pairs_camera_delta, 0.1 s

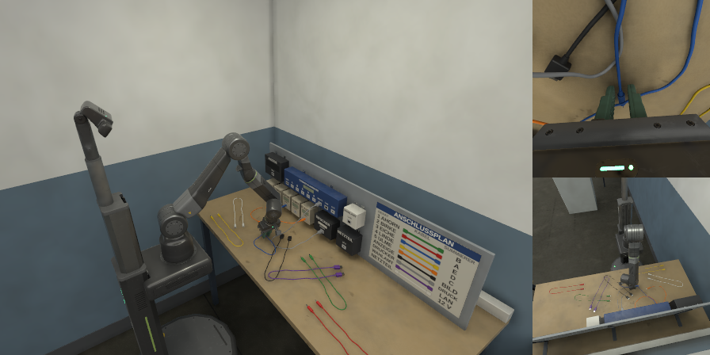R -1 308 1686, -17 69 71, -85 25 -45, 19. Base. Camera 1053, -3 -89 -45

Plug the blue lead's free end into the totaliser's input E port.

position x=-8 y=-5 z=+11 rotation rx=+0.0 ry=+0.0 rz=-0.1 grip=+1 | base forward=+0 left=+0 turn_left=+0.0
